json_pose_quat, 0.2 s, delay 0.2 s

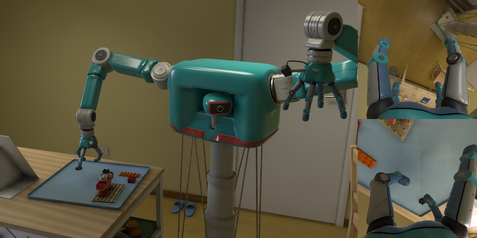R 253 -546 93, 0 1 -100, 30 -96 -1, 42, tips 0 -28 111, 96 0 109, 0 27 111, -95 0 109. L 385 447 519, 0 0 -100, 0 -100 0, 126, tips 0 73 123, 73 0 123, 0 -73 123, -73 0 123. Base. Camera 1367 673 779, -80 -53 -29, -55 84 0
{"right": {"position": [0.253, -0.546, 0.093], "rotation": [0.005, -0.989, -0.149, 0.001], "gripper": 0.042, "thumb": [0.000, -0.028, 0.111], "index": [0.096, 0.000, 0.109], "middle": [0.000, 0.027, 0.111], "ring": [-0.095, 0.000, 0.109]}, "left": {"position": [0.385, 0.447, 0.519], "rotation": [0.000, 1.000, 0.000, -0.001], "gripper": 0.126, "thumb": [0.000, 0.073, 0.123], "index": [0.073, 0.000, 0.123], "middle": [0.000, -0.073, 0.123], "ring": [-0.073, 0.000, 0.123]}, "base": [0.000, 0.000, 0.000]}

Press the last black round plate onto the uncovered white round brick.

{"right": {"position": [0.223, -0.635, 0.065], "rotation": [0.001, -0.986, -0.168, 0.001], "gripper": 0.041, "thumb": [0.000, -0.027, 0.111], "ring": [-0.096, 0.000, 0.109]}, "left": {"position": [0.386, 0.447, 0.519]}}
